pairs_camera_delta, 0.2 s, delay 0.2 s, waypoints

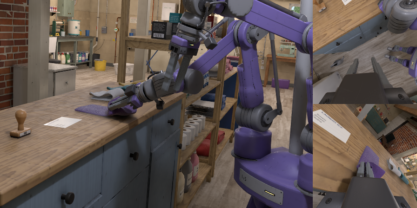R -153 6 1449, -76 29 59, 20 -75 63, 4. L 42 -49 1136, -29 91 29, 65 -4 76, 40. Camera 1381, 8 -98 -20

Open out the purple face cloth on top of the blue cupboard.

R: position x=+2 y=-1 z=-1 rotation rx=-0.8 ry=+0.4 rz=+0.0 grip=+21 | L: position x=+0 y=+0 z=+0
